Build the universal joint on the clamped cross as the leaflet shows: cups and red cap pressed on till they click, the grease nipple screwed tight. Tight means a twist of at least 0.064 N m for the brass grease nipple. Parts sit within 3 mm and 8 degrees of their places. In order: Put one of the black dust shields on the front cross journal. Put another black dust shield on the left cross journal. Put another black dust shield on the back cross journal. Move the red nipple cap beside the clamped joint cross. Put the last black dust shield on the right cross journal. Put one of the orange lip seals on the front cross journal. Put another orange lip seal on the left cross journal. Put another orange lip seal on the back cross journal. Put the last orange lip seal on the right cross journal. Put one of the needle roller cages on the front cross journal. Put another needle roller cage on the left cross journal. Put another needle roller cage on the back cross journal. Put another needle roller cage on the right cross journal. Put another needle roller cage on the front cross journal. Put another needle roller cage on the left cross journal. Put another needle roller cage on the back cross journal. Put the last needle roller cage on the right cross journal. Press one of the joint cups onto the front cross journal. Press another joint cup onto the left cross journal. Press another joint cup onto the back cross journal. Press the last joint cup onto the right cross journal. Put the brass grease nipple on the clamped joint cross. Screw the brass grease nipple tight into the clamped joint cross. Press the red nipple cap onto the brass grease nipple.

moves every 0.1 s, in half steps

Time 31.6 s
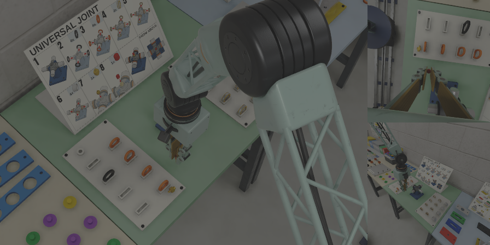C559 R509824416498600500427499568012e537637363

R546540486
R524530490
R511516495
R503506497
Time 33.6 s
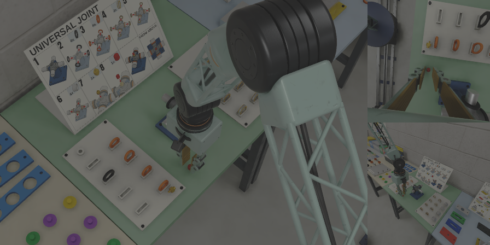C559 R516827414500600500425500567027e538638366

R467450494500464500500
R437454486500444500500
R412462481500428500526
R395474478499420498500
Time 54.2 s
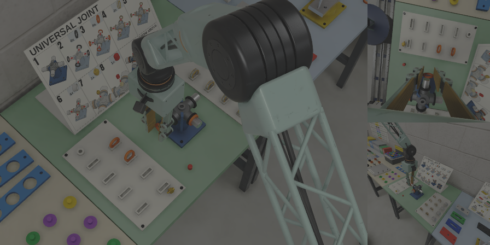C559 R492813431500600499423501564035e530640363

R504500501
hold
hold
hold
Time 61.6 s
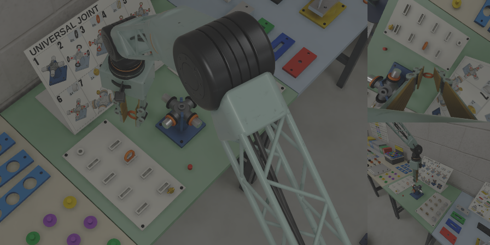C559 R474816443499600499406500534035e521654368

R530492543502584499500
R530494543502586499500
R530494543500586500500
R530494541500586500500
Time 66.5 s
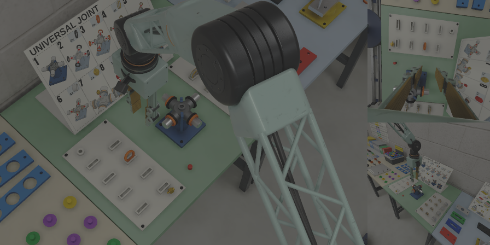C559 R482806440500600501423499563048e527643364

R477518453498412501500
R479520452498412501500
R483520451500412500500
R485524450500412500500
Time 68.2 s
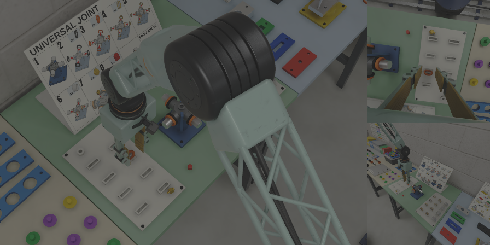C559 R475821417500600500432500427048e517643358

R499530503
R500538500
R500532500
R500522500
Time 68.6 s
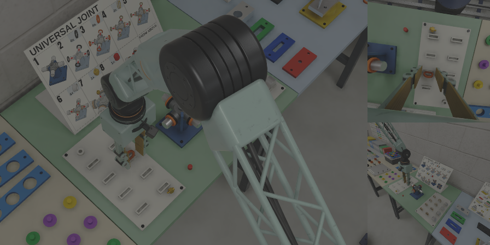C559 R475826418500600500432500427048e515648360

R500512500
hold
hold
R500500500500500500478
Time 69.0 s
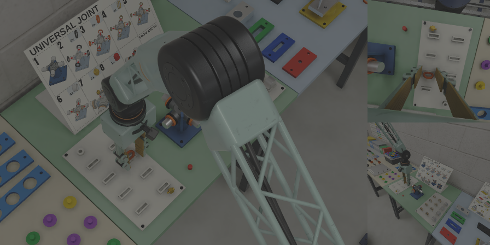C559 R475829418500600500432500427048e515649361

hold
hold
hold
hold
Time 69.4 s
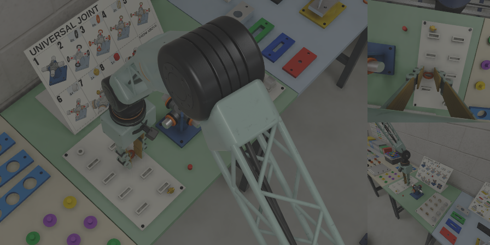C559 R475829418500600500432500427035e515649361

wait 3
R499492498
R501480502500498500500
R508458512500488500500
R515438529501476502500
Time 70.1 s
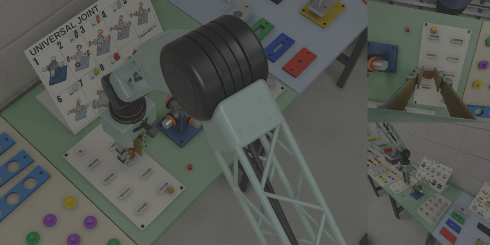C559 R476825419500600500435500424035e516646359

R530422549501464504500
R544418568501454504500
R559424582501448504500
R567432588501446504500
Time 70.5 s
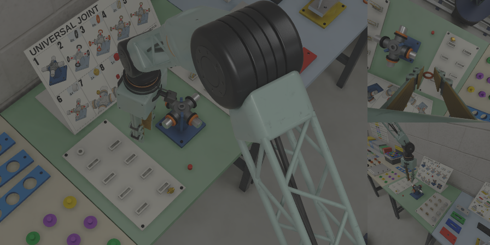C559 R484808431497600501462499408035e528638360

R575444592501444504500
R579452593501442504500
R584466589502442506500
R587480586502440506500
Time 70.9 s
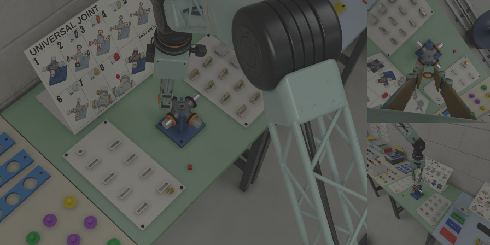C559 R498798448493600499497499400035e542638367

R590496581502438506500
R593510576501438504500
R587528563501440504500
R578546549499440504500
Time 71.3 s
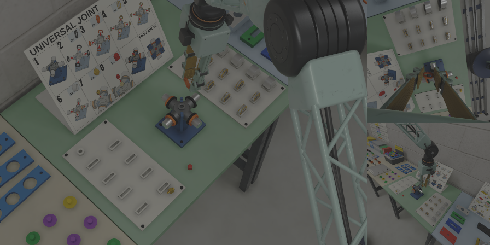C559 R517798464490599495541499409035e554646378

R557560528499448504500
R534564508501458502500
R510550491502474499500
R496536487502486499500
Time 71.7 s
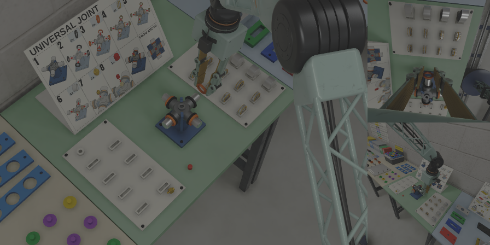C559 R527811468490599489571500430035e558656385

R495518489502494499500
R496508495
hold
hold
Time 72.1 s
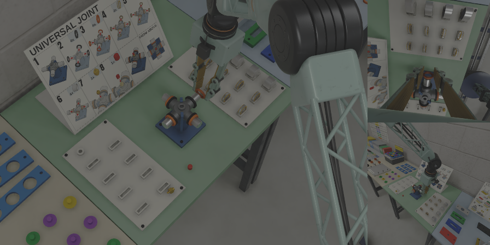C559 R526813467490599490573500432035e557656385

hold
hold
R500504500487500512500
R500506500477500522500
R500506500479498519500
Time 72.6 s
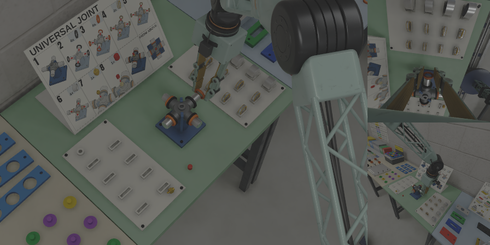C559 R526813467487598485573500432035e560660389

R496502495
R493500492
R493500490
R487498485
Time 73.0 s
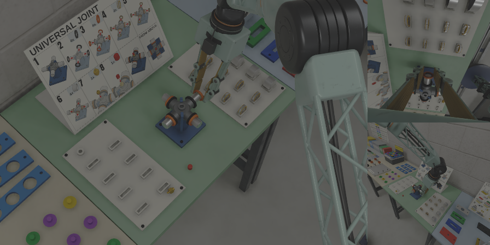C559 R525814465480596479574500432035e562663390

R483498480
R480500477
R481500479
R487500485
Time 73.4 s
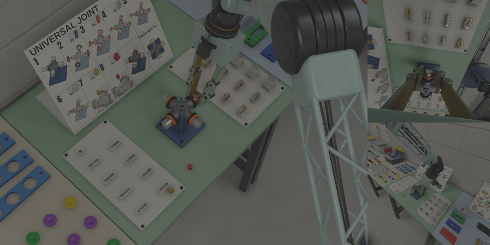C559 R522814462481596479574500432035e559660388

R493500492
hold
R499500498499500503500
hold
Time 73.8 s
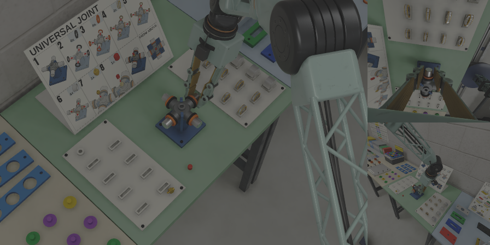C559 R521814461480596479573500432035e559660388

hold
R500500500499500498515
R500500500499500498513
R500500500500500500500
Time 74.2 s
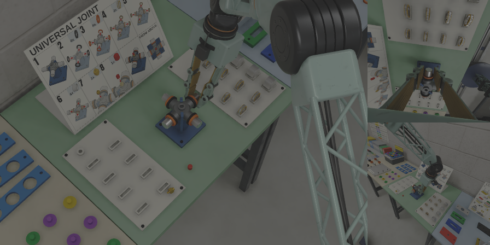C559 R521814461480596479573500432036e559660388

hold
R500500500
hold
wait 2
R516502503501514497500
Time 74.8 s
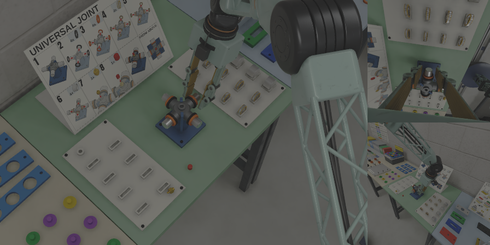C559 R521814461480596479573500432049e559660388

R535502510503532495500
R555504516506552494500
R565504522507566489496
R572506517508576487500
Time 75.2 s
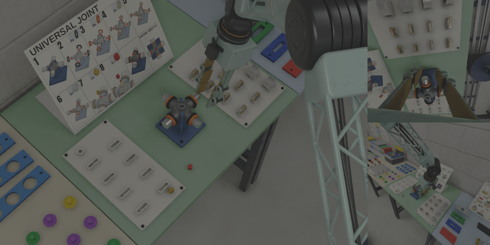C559 R531815464479597488546499411047e565655386

R571506513506578486500
R568506504503574484500
R565506499501572483500
R558508492498570482500
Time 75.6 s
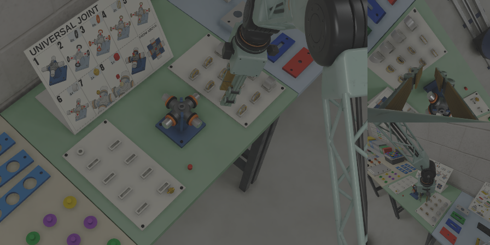C559 R543816465484599499500499400045e570648383

R556510485497568482500
R552516480495566485500
R547516477495564485500
R537518478494554487500
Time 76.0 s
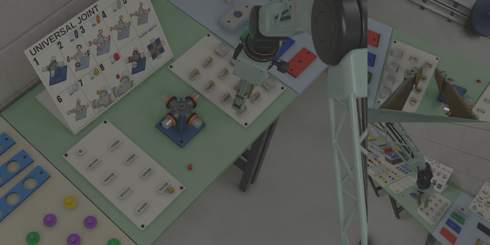C559 R556819461495600502447499415045e572646382

R521518485495536491500
R512514492496520493500
R503508497498508494500
hold
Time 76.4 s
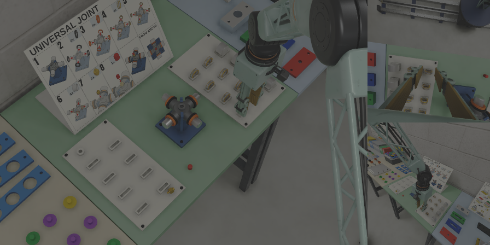C559 R559822459499600500432500427045e571648383

hold
R500498500500500500500
hold
hold
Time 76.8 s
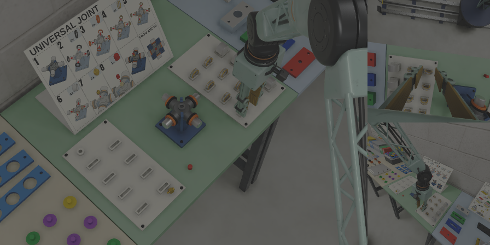C559 R559822459500600500432500427045e571648383

R500514500
R500528500
R500534500
R498528501
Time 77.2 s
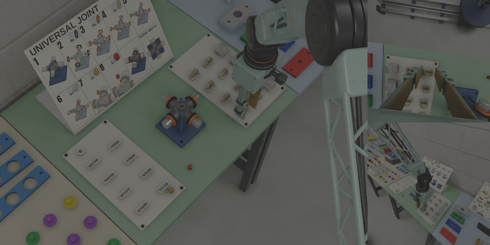C559 R559826459500600500432500427045e571651385

R500518500
R500512500
hold
hold
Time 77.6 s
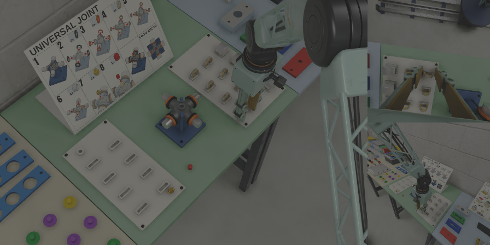C559 R559829459500600500432500427045e571653386

R500500500500500500477
hold
hold
hold
hold
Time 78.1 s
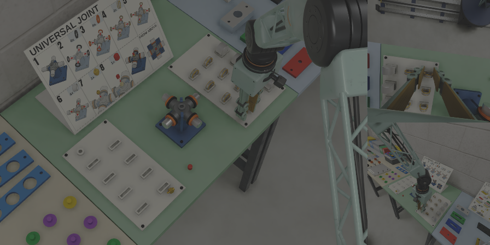C559 R559829459500600500432500427031e571653386

hold
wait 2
R500490500
R497480497
R485468486
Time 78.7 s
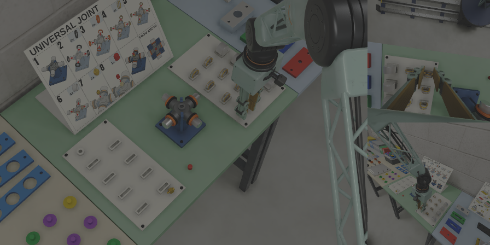C559 R559826459500600500432500427031e571651385

R470462470
R444456446
R423456428
R412462418
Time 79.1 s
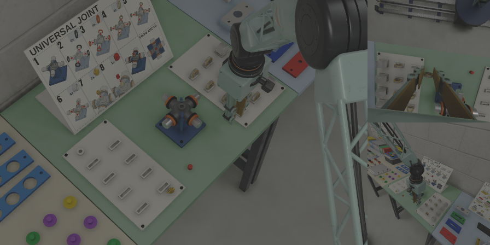C559 R546818447500600502432501427031e564641377

R412466420
R421474434
R434480449
R450490467
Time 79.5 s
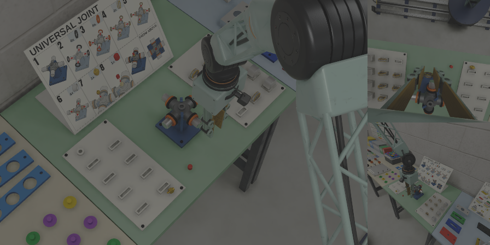C559 R530812434501600501432502427031e553633367

R466494483
R482498495
hold
hold
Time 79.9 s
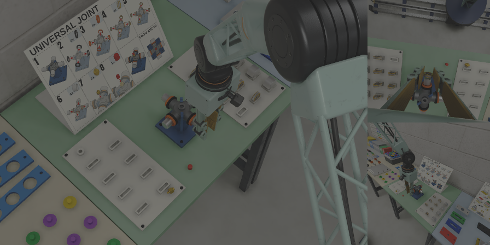C559 R527812433500600500432500426031e551633366

R500500500
hold
R500500500
R499500503
R495500506
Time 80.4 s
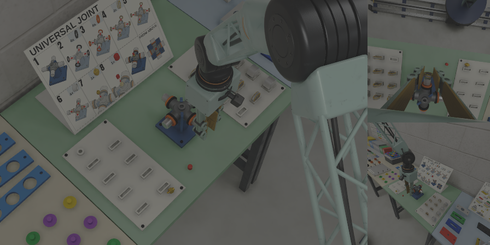C559 R527812433500600500432500427031e551633366

R492500507
R490500509
R488500510
R486500510
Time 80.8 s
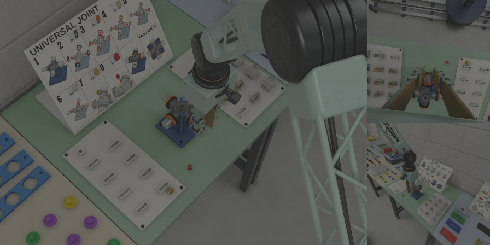C559 R525812434500600500432500427031e550634366

R486500510
R487500512
R488500510
R492500507
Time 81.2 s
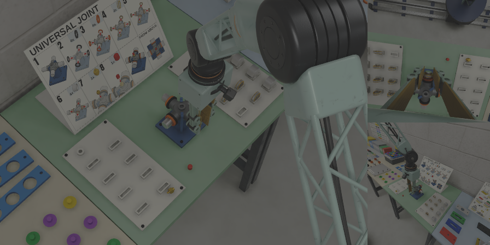C559 R523812437500600500432500427031e548636367

hold
hold
R500500500
hold
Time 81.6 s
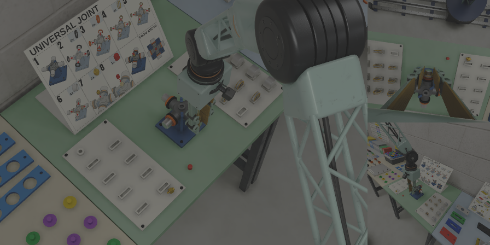C559 R522812437500600500432500427031e548636367

hold
R500500500500500500514
R500500500500500500513
hold
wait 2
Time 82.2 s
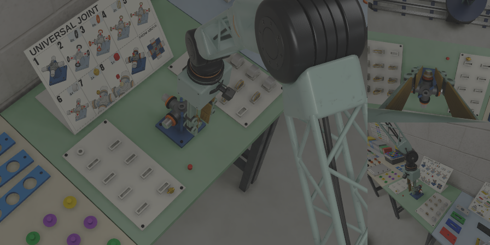C559 R522812437500600500432500427044e548636367

hold
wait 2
R508480504
R519460509
R543448524
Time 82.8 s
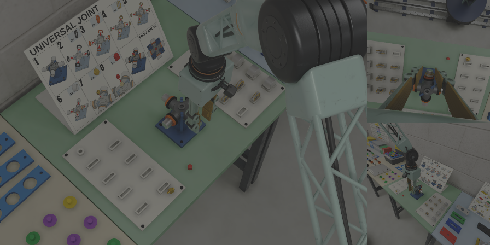C559 R523810438500600500432500427044e550634366

R564458545
R580484567
R582512583
R570546596
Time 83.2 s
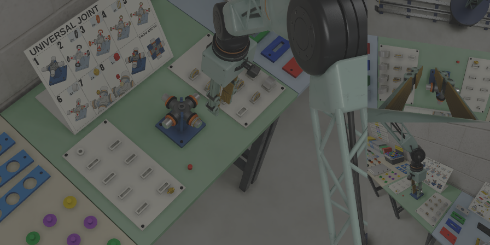C559 R536803448499600500432499427044e560635371

R552564595
R534572582
R520566563
R509552541
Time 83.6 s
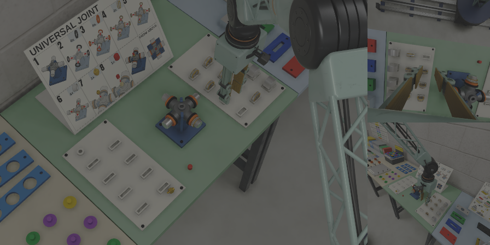C559 R547817467499600497432498427044e564652384

R503538524
R500520508
hold
hold
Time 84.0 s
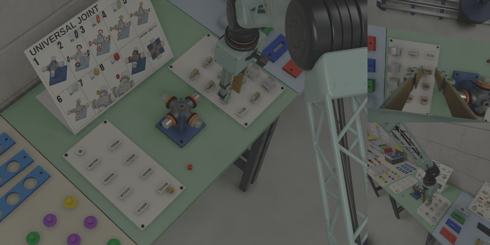C559 R547822470500600499432499427044e564656387

hold
R498514501
R499528503
R501536502
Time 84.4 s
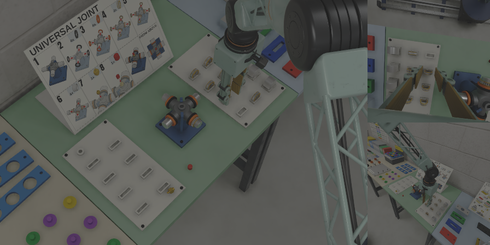C559 R547824470500600500432500427044e564657388

R500530500
R500516500
R500510500
hold
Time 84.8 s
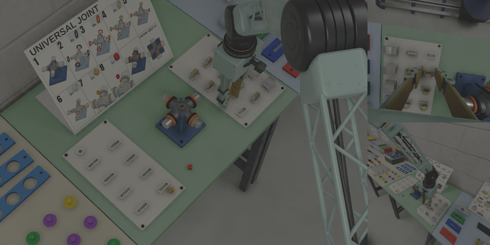C559 R547829470500600500432500427044e563660389

hold
hold
R500500500500500500478
hold
hold
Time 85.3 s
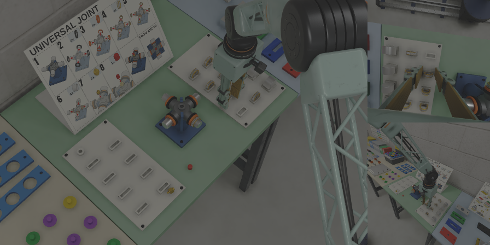C559 R547829470500600500432500427044e563660389

hold
hold
hold
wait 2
R500492500
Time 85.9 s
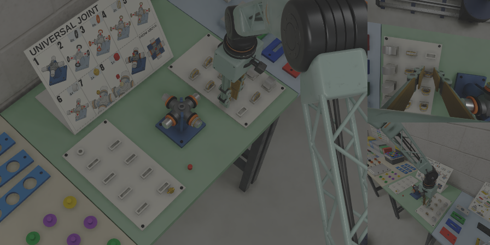C559 R547829470500600500432500427031e563660389

R497478499500502500500
R489446491500512500500
R475418481500526500500
R453402462500542500500
